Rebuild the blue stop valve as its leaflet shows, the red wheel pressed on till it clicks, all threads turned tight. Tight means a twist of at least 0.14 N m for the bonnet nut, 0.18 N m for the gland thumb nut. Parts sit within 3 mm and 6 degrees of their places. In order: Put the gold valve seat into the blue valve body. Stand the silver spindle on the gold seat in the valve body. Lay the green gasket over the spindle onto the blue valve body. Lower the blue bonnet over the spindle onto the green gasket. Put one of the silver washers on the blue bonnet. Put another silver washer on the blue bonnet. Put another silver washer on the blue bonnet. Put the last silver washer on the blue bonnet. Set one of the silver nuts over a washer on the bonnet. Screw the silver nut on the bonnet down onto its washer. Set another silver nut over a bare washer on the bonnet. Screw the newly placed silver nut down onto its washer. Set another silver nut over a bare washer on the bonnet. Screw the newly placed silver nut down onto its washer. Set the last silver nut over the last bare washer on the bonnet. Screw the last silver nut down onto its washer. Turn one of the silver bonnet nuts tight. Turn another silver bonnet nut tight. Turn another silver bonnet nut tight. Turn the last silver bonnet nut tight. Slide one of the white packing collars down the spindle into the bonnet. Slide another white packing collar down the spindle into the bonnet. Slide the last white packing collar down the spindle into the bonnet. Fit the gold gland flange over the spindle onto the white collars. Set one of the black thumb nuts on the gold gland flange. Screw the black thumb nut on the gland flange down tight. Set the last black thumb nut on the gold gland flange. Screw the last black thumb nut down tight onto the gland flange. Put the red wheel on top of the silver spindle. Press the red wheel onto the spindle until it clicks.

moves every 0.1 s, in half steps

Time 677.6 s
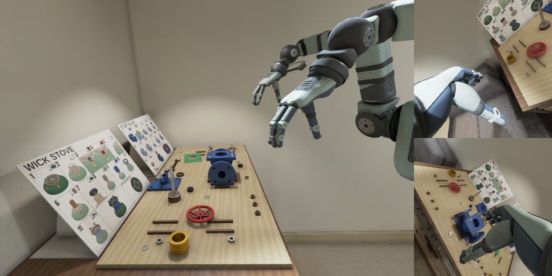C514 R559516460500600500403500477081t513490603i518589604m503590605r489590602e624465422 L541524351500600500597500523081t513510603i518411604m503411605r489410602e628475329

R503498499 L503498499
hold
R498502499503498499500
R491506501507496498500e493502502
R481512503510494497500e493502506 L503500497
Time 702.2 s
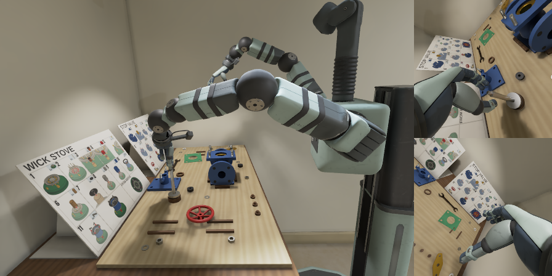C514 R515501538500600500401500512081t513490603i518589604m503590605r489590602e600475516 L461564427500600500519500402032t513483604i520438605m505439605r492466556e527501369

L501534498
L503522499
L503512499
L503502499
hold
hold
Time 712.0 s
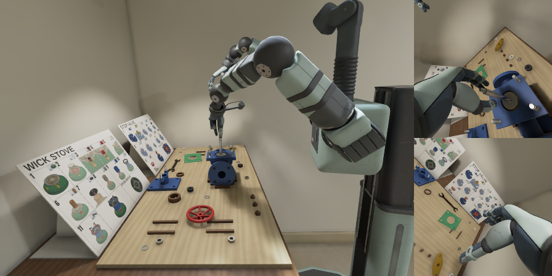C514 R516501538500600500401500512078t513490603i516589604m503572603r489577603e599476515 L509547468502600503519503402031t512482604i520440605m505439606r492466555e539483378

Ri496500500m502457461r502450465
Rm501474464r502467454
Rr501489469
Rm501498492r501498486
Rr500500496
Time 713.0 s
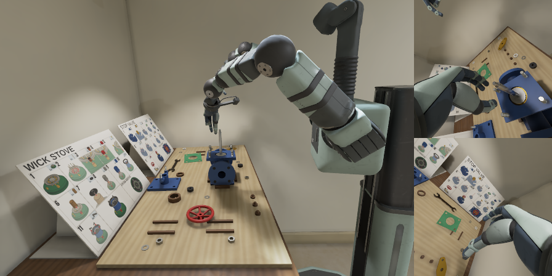C514 R512509537497600497403498524046t512498603i513575601m505537563r492534556e600478520 L503541466502600503519503402031t512482604i520440605m505439606r492466555e539483378

R459588490489540513500t500507494i500491489 L469466453500488500500
R451602487487546516500i500497494 L463474430497476501500
R450608485487550516500i500497496 L453478406497466501500
R448610484485550516500t499495491i500499499 L447476391498460499500e515496439
R448610484485550516500t499499488 L445476384498458499500e517500442
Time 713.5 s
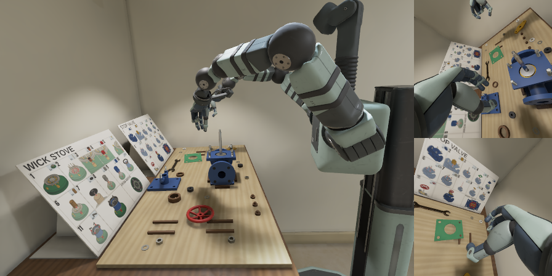C514 R497538534481598489424492564035t513505598i513568591m505537563r492534555e595488529 L490534443502600503546502411031t512482604i520440605m505439606r492466555e544481365

R448610486486552514500t500502493 L444478385497456501500
R449610488488552515500t500504494 L444478385497456501500
R451610489487550516500t500502499i500499500 L446478388497456501500
R451612487485550516500t500506500i501494499m500500498r500500499 L449478391497458501500
R451610487485550516500t500500499i500500499m500500499r500499500 L452480399496462500500
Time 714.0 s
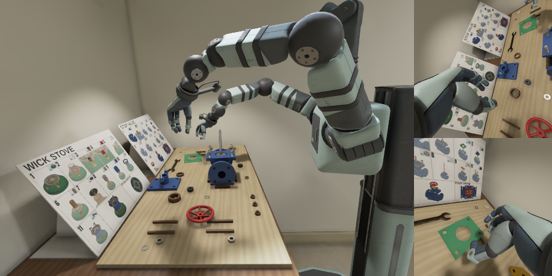C514 R482569531463592491463495593028t513511593i513565591m505537562r492534555e574503522 L475528412501600502577501437031t512482604i520440605m505439606r492466555e550480354

R455600489488546515500t500501498i500502500m500500501r500500501 L461484420497470501500
R461584491489540511500m500500501r500500501 L475488445497478501500
R473560493493528508500 L487490467497488501500
R487536495495518507500 L497494486499494502500
R494518498499510504500
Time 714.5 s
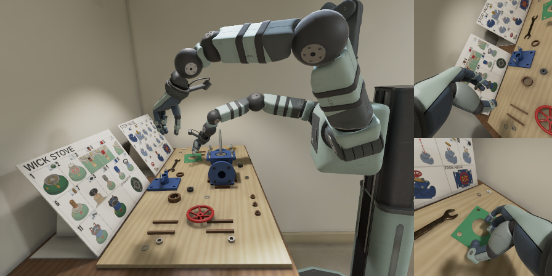C514 R473587529454588496491500600029t513511591i513568591m505537563r492534556e559520509 L469526401500600501586500449031t512482604i520440605m505439606r492466555e551479352

R498510499499506502500 L504496501
hold
hold
hold
hold
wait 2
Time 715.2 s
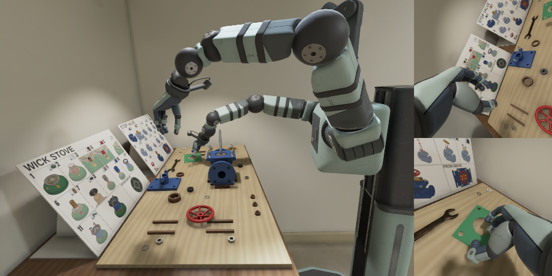C514 R473588529453588497493500600029t513511591i513568591m505537562r492534556e558521507 L469526401500600500586500449031t512482604i520440605m505439606r492466555e551479352

R503498503 L505498504
R504498506
L505498504
hold
hold
hold
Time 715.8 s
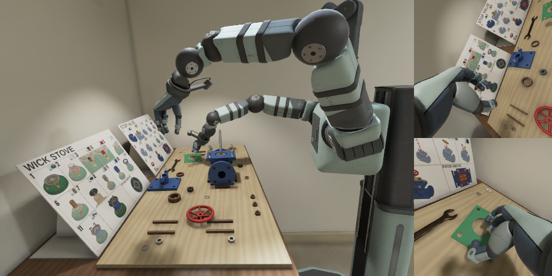C514 R473588530453588497493500600029t513511591i513568591m505537562r492534556e558521508 L470526401500600500586500449031t512482604i520440605m505439606r492466555e551479353

R505516498504500501500
R509532495506500500500
R509540493509500499500
R507538494509500499500
R506530496
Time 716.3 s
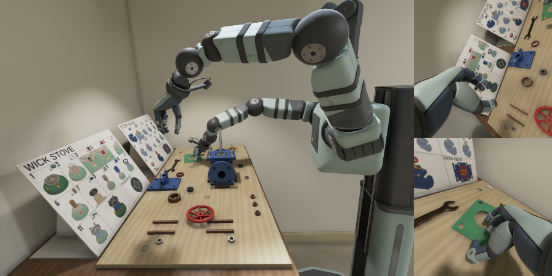C514 R474595528453588502493494600029t513511591i513568591m505537562r492534556e557526506 L469526401500600500586500449031t512482604i520440605m505439606r492466555e551479353

R504520500
R504508501
hold
hold
hold
Rt499504500i500497500
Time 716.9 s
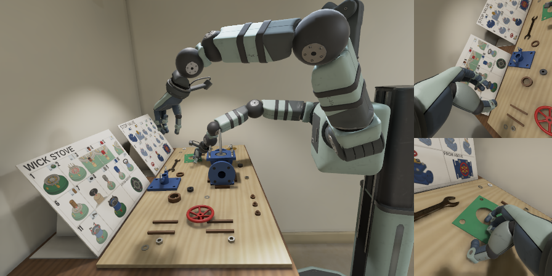C514 R474598528453588503493493600029t514511591i513568591m505537562r492534556e557528505 L470526401500600501586500449031t512482604i520440605m505439606r492466555e551479353

Rt500505500i500495500
R504502501t500505500
Rt500504500i501495500
Ri501495500
Ri500495500
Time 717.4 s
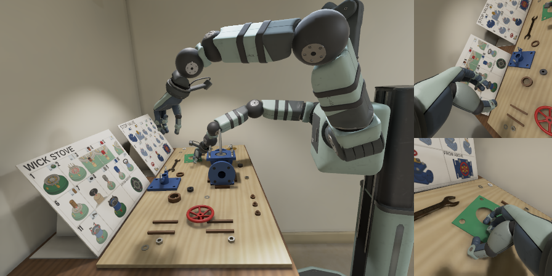C514 R474598528453588502493493600020t514516590i514561591m505537562r492534556e557528506 L470526401500600500586500449031t512482604i520440605m505439606r492466555e551479353

Rt499502500i500495500
Rt499503500i500495500
Rt499500500i500499500r500500499
Rt499503499i500497498m500500498r500500498
Rt499506498i501494497m500500497r500500497
hold
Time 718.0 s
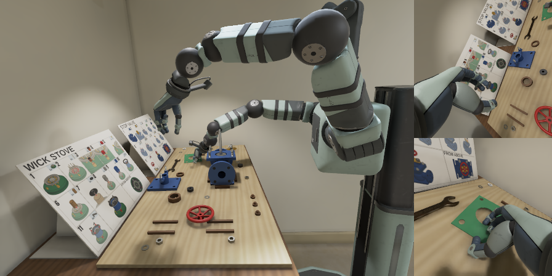C514 R474598528453588503493493600019t515517591i514559592m505537560r492534554e557528505 L470526401500600501586500449031t512482604i520440605m505439606r492466555e551479353

Rt499507498i501492497m500500497r500500498
Rr500500498
Rm500500497r500500498
Rr500500498
hold
R504494501m500500498r500500498
R504478501
R502460501t500505498i501493498m500500498r500501498
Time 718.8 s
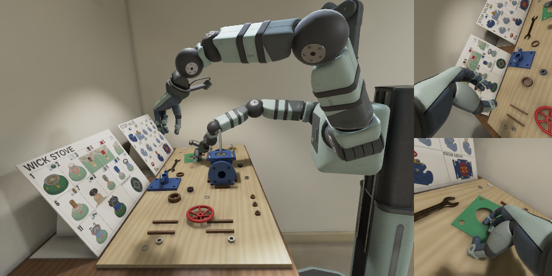C514 R474596528454589502493493600019t514517591i514559592m505537555r492534549e557526506 L469526401500600500586500449031t512482604i520440605m505439606r492466555e551479353

R504450501t500503499i501495499m500501498 L504498500
R512446492500496500500t500502499m500501499
R523442479500486500500m500500501r500501500
R536440465500476500500r500500501
R546436454500470500500
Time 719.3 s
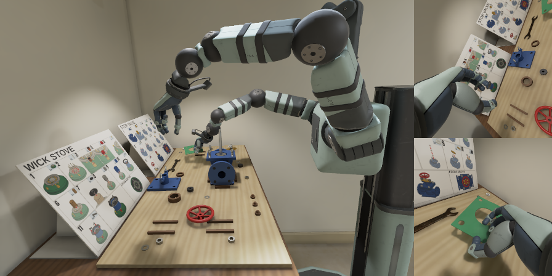C514 R478582524454589498483493598019t514517591i514559592m505537555r492535548e562513512 L469526401500600500586500449031t512482604i520440605m505439606r492466555e551479353

R550434449498468499500
R549434446498466499500t500503499
R549434446499464497500i501494498r500501500
R550434445499464497500t500504498i501493497m500500499r500501499
R549434446499466497500t500505498
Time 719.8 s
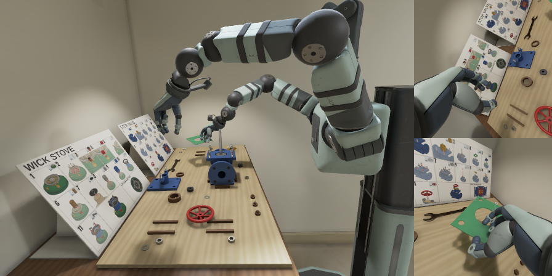C514 R491564508458589483452495588019t514517591i514559592m505537555r492535549e577497522 L470526401500600500586500449031t512482604i520440605m505439606r492466555e551479353

R549434446498466499500m500501498r500501498e549472528
R549436446498466499500t500504498i501494498
R549436448499466497500t500502498i501495498m500501500r500499500
R547434446499466497500m500499502r500499502
R547434446498466499500
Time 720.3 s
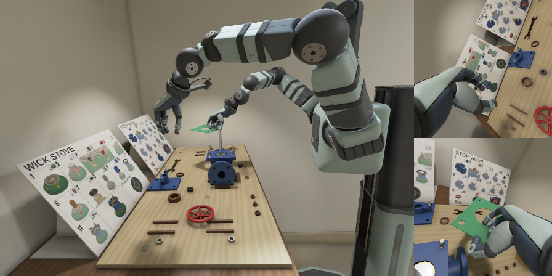C514 R504546493467589469427496568019t515517591i514560592m505538554r492535548e591489527 L470526402500600500586500449031t512482604i520440605m505439606r492466555e551479353

R549436446498464499500t499502499i500495498
R549436446499464497500m500500501
R544442449499466497500r500500501
R541452452498464499500
R537468456498462499500
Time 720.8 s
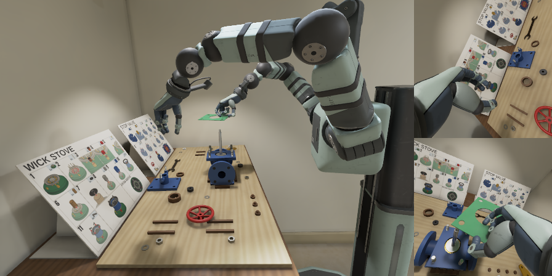C514 R517531478480589459408498540019t515517591i514560592m505537556r492535550e602485530 L470526401500600500586500449031t512482604i520440605m505439606r492466555e551479353

R534486464499464497500
R526512472499466497500e499526523
R516536481496468499500
R508546490498474499500
R505538498498484499500
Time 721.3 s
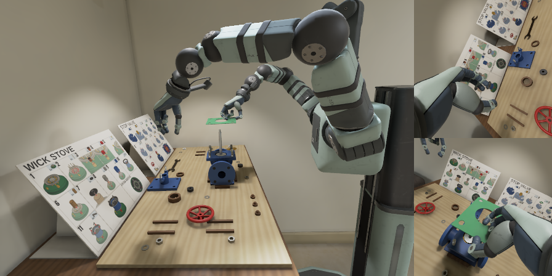C514 R522535471495589454401500511019t514517591i514560592m505537556r492535550e602492535 L469526402500600500586500449031t512482604i520440605m505439606r492466555e551479353

R504524500498492499500
hold
hold
hold
hold
hold
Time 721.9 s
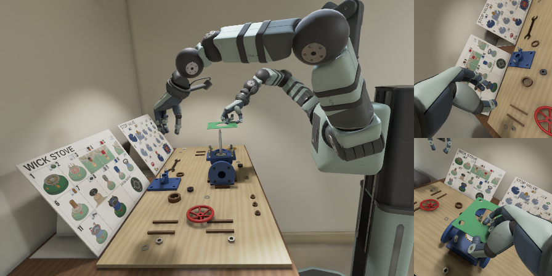C514 R523539471497588453400500507019t514517591i514560592m505537556r492535550e602494537 L470526401500600500586500449031t512482604i520440605m505439606r492466555e551479353

hold
R501500498
hold
hold
R502498501
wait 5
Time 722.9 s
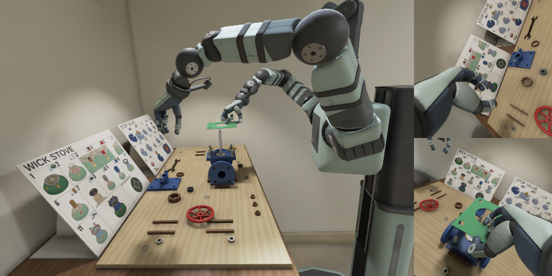C514 R522539471497588453400500507019t514517591i514560592m505537556r492535550e601494537 L470526401500600500586500449031t512482604i520440605m505439606r492466555e551479353

R503504499495498502500
R503510499488498504500
R502528501488500502500
R504544501493500502500
R503554499
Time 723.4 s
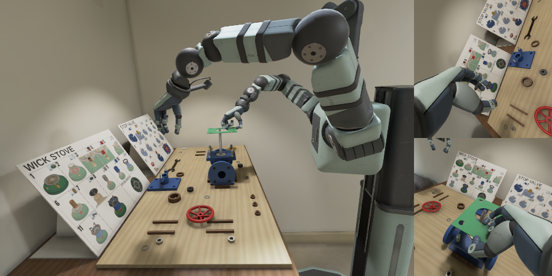C514 R522546471496585447400499506019t514517591i514560592m505537556r492535550e602499540 L470526402500600500586500449031t512482604i520440605m505439606r492466555e551479353

R503558499497500501500
R500552496
R498544495
R494534493
R494526493
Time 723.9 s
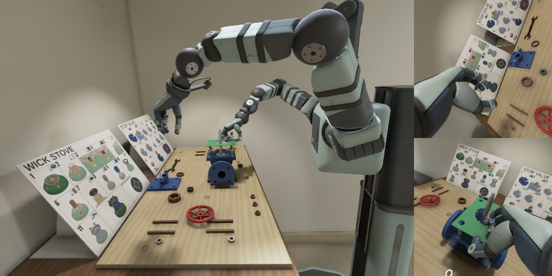C514 R521559470496584446400499506019t514517591i514560592m505537556r492535550e598504542 L470526402500600500586500449031t512482604i520440605m505439606r492466555e551479353

R498512495
R501502498
hold
hold
R501500498
R499504497500502500500
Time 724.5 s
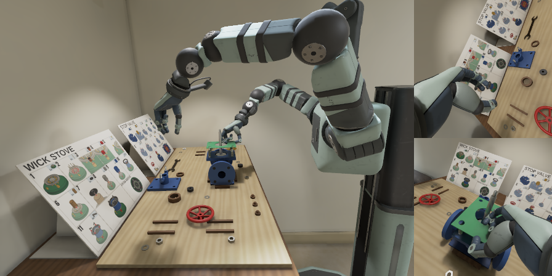C514 R520560469495584446400499506019t514517591i514560592m505537556r492535550e596505541 L470526402500600500586500449031t512482604i520440605m505439606r492466555e551479353

hold
R503504499
R503506499
R503508499
R502508501
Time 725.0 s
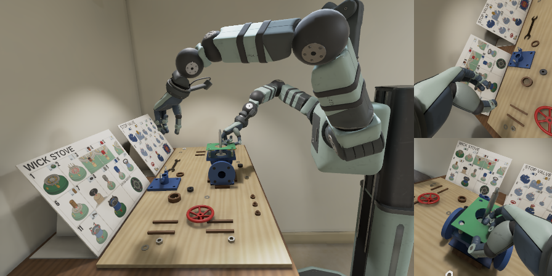C514 R520562469495584446400499507019t514517591i514560592m505537556r492535550e595506541 L470526401500600500586500449031t512482604i520440605m505439606r492466555e551479353

R502510501
R503512499
R503512499
Re495512502
hold
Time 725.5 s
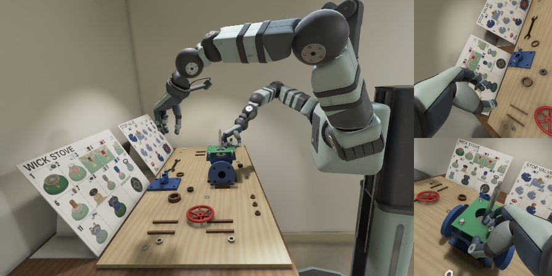C514 R520565469495584446400499507019t514517591i514560592m505537556r492535550e594508542 L470526401500600500586500449031t512482604i520440605m505439606r492466555e551479353

hold
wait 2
R503500499t500501499i501496498
R502502501t500501500i500499500
Rt500499500i500501500
hold
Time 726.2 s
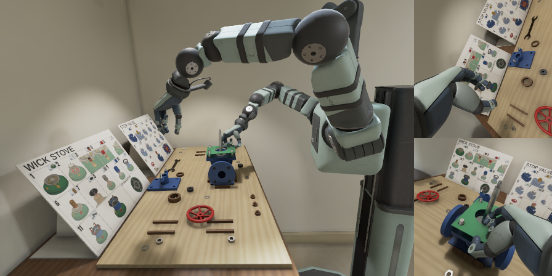C514 R520565469495584446400499507019t514517591i514560592m505537556r492535550e594508542 L470526401500600500586500449031t512482604i520440605m505439606r492466555e551479353

Rt500498500i500502500
hold
Rt499496500i499503500
Rt498495500i499506500m500500502r500500502
Rt499497500m500500504r500498503
Ri500504499m500500505r500498504
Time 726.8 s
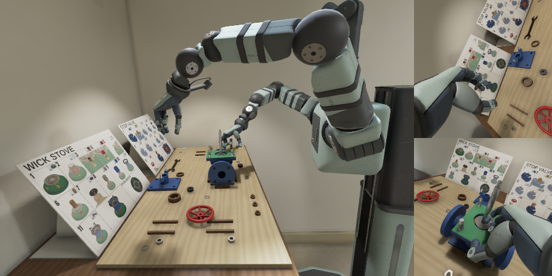C514 R520565469495584447400499507027t513512591i513566592m505537558r492535551e594508542 L470526401500600500586500449031t512482604i520440605m505439606r492466555e551479353

Rr500499506
Rm500500503
R504500500r500500505
R511488504r500500505
R516472513
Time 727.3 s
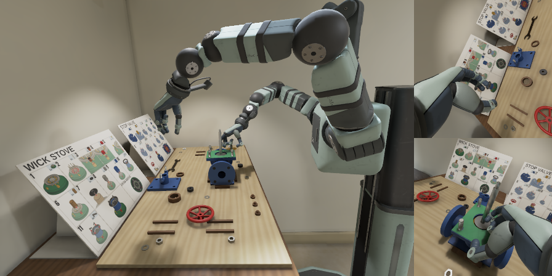C514 R521564470495584447400499507028t513512591i513568591m505537562r492533557e596507542 L470526401500600500586500449031t512482604i520440605m505439606r492466555e551479353

R513458522r500501500
R505452530500500500500r500500498
R499454547507500498500i500499500r500500497
R494456564516502498500
R491454587522502498500
